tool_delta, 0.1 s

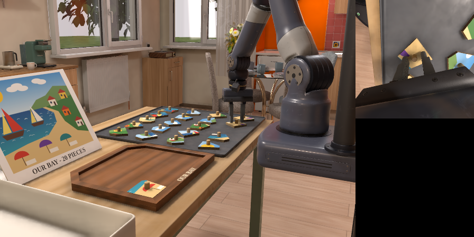R 228 347 1365, 0 100 -1, -100 0 -4, 30. Base. Camera 376, 0 24 97, 100 0 0

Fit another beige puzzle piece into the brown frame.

R501500500500500500470 B500500500
